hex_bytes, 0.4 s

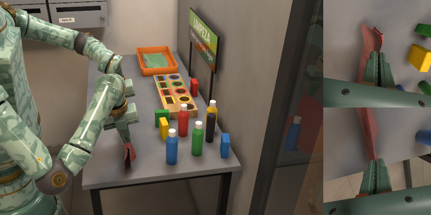R -117 636 844, 15 98 13, 97 -17 17, 2. L -142 634 1010, 14 98 14, 97 -16 18, 2. Base. Camera 763, 0 52 85, 100 0 0

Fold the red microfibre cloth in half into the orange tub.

88192D55A6038647BFFE588A92F55D60C8967ACFDE800800800
